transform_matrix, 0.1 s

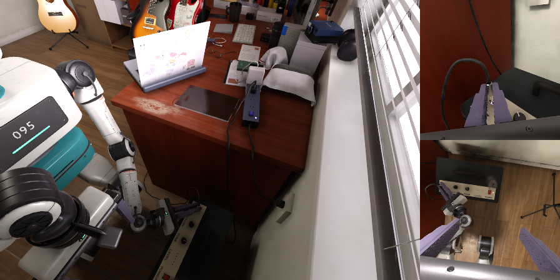R 458 -119 814, 0 0 -100, 0 -100 0, 128. L 528 166 443, 59 70 -39, 76 -64 0, 12. Camera 678 -120 1299, -23 59 -77, 92 40 4
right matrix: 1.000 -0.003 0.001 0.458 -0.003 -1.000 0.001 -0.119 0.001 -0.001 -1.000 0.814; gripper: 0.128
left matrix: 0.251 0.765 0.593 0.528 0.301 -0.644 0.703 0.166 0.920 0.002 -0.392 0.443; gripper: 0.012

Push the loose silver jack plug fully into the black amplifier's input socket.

left matrix: 0.253 0.766 0.592 0.529 0.299 -0.643 0.705 0.166 0.920 -0.002 -0.391 0.443; gripper: 0.000
